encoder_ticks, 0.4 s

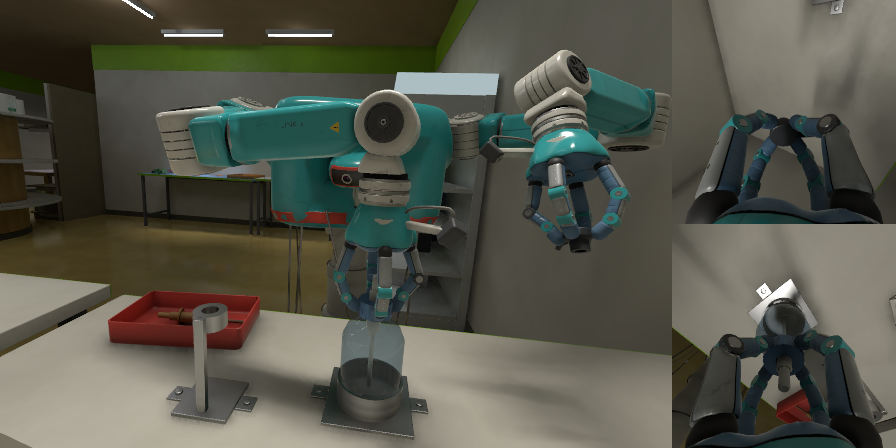R joints 78 21 -63 76 76 -95 161, 492 -34 139, 0 0 -100, -6 -100 0, 34, tips 0 -24 122, 24 0 122, 0 24 122, -24 0 122. L joints 79 59 -64 113 -113 79 -75, 526 188 243, 50 -9 -86, -74 -56 -38, 23, tips 0 17 123, 18 0 122, 0 -19 122, -19 0 122. Torso joints 440. Base. Camera 863 -124 309, -98 9 -19, 8 100 5
2936,2287,1332,2914,2918,964,3877,34,0,-24,122,24,0,122,0,24,122,-24,0,122,2945,2719,1321,3336,763,2943,1195,23,0,17,123,18,0,122,0,-19,122,-19,0,122,440,0,0,2048

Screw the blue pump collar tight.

2947,2290,1321,2913,2932,970,3910,40,0,-27,123,27,0,122,0,27,123,-28,0,122,2945,2720,1321,3336,763,2943,1194,8,1,2,115,-4,-5,110,2,7,108,2,-5,110,439,0,0,2048
